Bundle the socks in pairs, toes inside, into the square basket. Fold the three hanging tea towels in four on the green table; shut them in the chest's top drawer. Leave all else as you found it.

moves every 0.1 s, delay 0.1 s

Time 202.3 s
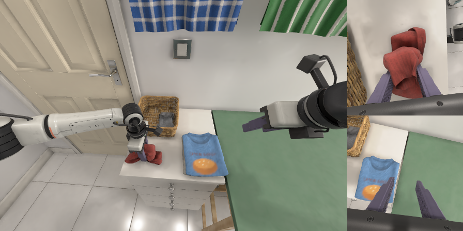C545 R564576318500587550600500499051e633532257 L467638329500600500492500400041e402555295 E500545

hold
hold
L500500500500500500490
L500500500500500500490
L500500500500500500496
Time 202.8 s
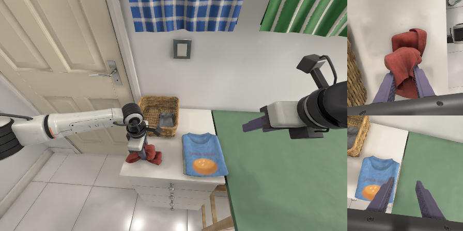C545 R564576318500587550600500499051e633532257 L467638329500600500492500400032e402555295 E500545

hold
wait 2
L500499500
L500491500
L500482500
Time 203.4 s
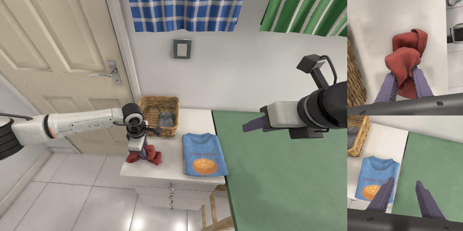C545 R564576318500587550600500499051e633532257 L467638329500600500492500400029e402554295 E500545

L500478500
L500478500
L500478500
L502478500
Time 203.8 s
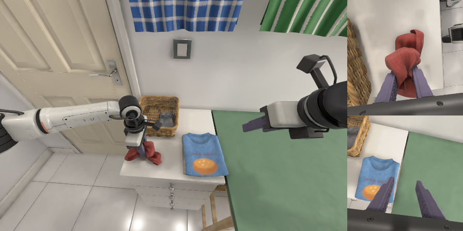C545 R564576318500587550600500499051e633532257 L467628329500600500492500400029e400550295 E500545

L509479499
L516480499
L519480498
L519479499
